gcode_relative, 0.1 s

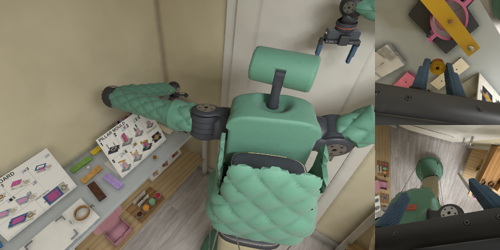R 347 -235 782, 0 0 -100, 0 -100 0, 110. L 658 554 139, 1 0 -100, -99 -12 -1, 27. Base. Camera -651 135 1289, 70 18 -69, 21 -98 -4

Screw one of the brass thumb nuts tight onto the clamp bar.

T1 G91 G1 X0.4 Y0.2 Z0.0
T2 G91 G1 X-9.1 Y-10.3 Z7.7 A0.1 B-0.1 C3.5 S0.1
